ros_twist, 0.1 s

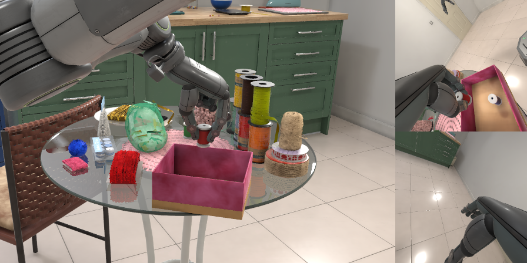R 687 -494 253, 0 0 -100, 100 0 0, 114, tips 18 -13 147, 25 124 148, 5 125 149, -15 125 145, -33 123 122. L 508 553 131, 22 8 -97, -45 89 -3, 8, tips 18 -42 148, 28 -68 150, 8 -67 149, -12 -50 67, -26 -50 61. Camera -328 319 452, 90 27 -35, 29 -96 3

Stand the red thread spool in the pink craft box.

right_twist: {linear: {x: 0.000, y: 0.000, z: 0.000}, angular: {x: 0.00, y: 0.00, z: 0.00}}
right_gripper: {position: 0.114}
right_thumb: {thumb_x: 0.000, thumb_y: 0.000, thumb_z: 0.000}
right_index: {index_x: 0.000, index_y: 0.000, index_z: 0.000}
right_middle: {middle_x: 0.000, middle_y: 0.000, middle_z: 0.000}
right_ring: {ring_x: 0.000, ring_y: 0.000, ring_z: 0.000}
right_little: {little_x: 0.000, little_y: 0.000, little_z: 0.000}
left_twist: {linear: {x: -0.017, y: 0.016, z: -0.034}, angular: {x: 0.02, y: 0.00, z: 0.16}}
left_gripper: {position: 0.000}
left_thumb: {thumb_x: 0.000, thumb_y: 0.000, thumb_z: 0.000}
left_index: {index_x: 0.000, index_y: 0.000, index_z: 0.000}
left_middle: {middle_x: 0.000, middle_y: 0.000, middle_z: 0.000}
left_ring: {ring_x: 0.000, ring_y: 0.000, ring_z: 0.000}
left_little: {little_x: 0.000, little_y: 0.000, little_z: 0.000}
